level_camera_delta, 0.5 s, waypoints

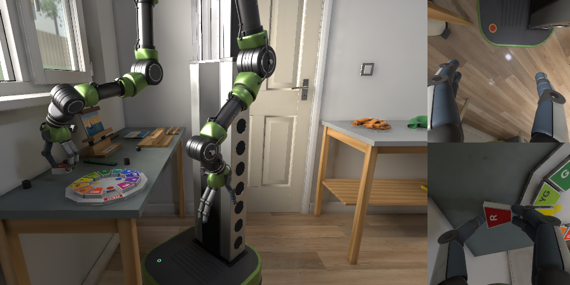R -521 286 757, 2 100 0, 99 -2 -17, 42, tips 0 -30 145, 12 29 146, -12 29 146. L 17 423 705, 0 100 0, 74 0 68, 126, tips 0 75 145, 12 -74 147, -12 -74 147. Base. Camera 1089, 0 26 96, 100 1 0

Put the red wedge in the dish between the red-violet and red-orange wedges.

R550490470490605500485t500508498i500494499m500494499 L500500500 B500500500
